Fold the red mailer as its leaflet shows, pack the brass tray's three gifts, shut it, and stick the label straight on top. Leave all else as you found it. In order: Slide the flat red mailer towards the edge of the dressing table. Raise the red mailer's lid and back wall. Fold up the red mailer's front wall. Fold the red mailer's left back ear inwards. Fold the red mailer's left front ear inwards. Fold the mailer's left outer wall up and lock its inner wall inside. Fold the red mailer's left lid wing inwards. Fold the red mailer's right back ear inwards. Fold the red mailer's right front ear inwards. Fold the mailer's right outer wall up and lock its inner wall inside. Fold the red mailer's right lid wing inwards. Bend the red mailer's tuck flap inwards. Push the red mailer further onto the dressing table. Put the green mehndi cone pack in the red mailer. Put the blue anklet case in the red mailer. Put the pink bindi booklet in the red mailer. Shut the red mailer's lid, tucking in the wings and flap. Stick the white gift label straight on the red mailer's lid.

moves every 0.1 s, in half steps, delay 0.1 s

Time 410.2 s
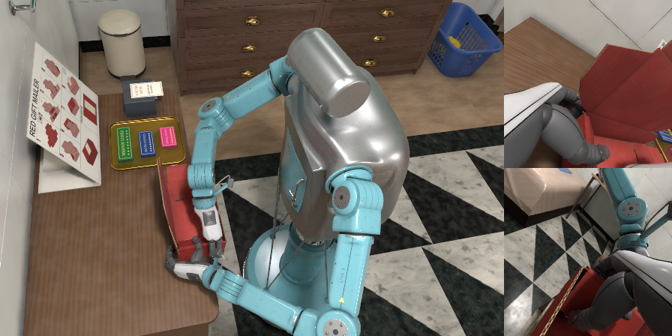C552 R494802415500600500523500403048t515515624i522578626m504578625e491764508 L473796409479528594590468530056t515489624i521418625m504418625e570762341

R501500499t500499500 L500502503500494500500
R503500497t500500499i500495500m500495500 L500500503500492500500
R502502496t501509498i499496499m500499499 L500500503500492500500
R500502494t502525495i499488497m500496498 L498498504500494500500
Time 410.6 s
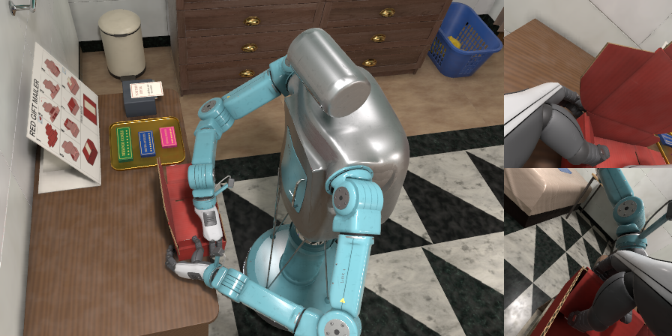C552 R494802415500600500523500403045t515514624i522574626m504574625e491764508 L473796409475528593589468533056t515489624i521418625m504418625e571764341

R502500493t503537490i499481494m500491497 L500500503500494500500e505510506
Rt503532490i499479494m500490497
R502500496t502523492i499478493m500489498
R500500494i499477492m500490498
